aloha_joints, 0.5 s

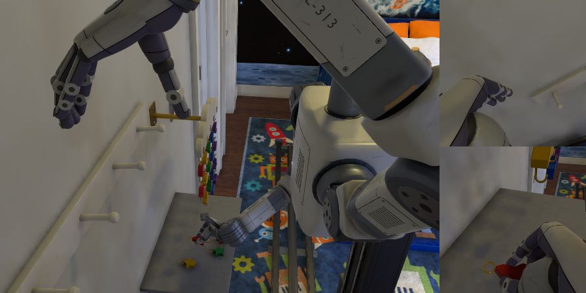R joints -11 21 -35 94 139 81 -24, 395 -278 68, 61 -5 -79, -9 -100 0, 3, tips 15 34 124, 16 61 125, 6 44 64, -10 41 57, -22 41 52. L joints 0 136 43 73 125 -96 15, 414 369 921, 0 0 -100, -100 0 0, 96, tips 15 12 123, 21 -106 124, 4 -106 125, -13 -107 122, -28 -104 102. Torso joints 940. Base. Camera 310 763 1120, 1 -85 -53, -100 -1 0
[-0.008, 2.374, 0.745, 1.271, 2.178, -1.669, 0.268, 1.00, 0.015, 0.012, 0.123, 0.021, -0.106, 0.124, 0.004, -0.106, 0.125, -0.013, -0.107, 0.122, -0.028, -0.104, 0.102, -0.186, 0.368, -0.614, 1.649, 2.429, 1.417, -0.415, 0.04, 0.015, 0.034, 0.124, 0.016, 0.061, 0.125, 0.006, 0.044, 0.064, -0.010, 0.041, 0.057, -0.022, 0.041, 0.052, 0.940, 0.000, 0.000, 0.000]

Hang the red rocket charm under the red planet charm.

[-0.008, 2.376, 0.746, 1.269, 2.178, -1.670, 0.267, 1.00, 0.015, 0.012, 0.123, 0.021, -0.106, 0.124, 0.004, -0.106, 0.125, -0.013, -0.107, 0.122, -0.028, -0.104, 0.102, -0.357, 0.405, -0.674, 1.789, 2.020, 1.449, -0.039, 0.00, 0.016, 0.045, 0.121, 0.017, 0.050, 0.122, 0.006, 0.045, 0.063, -0.010, 0.043, 0.056, -0.021, 0.041, 0.052, 0.940, 0.000, 0.000, 0.000]
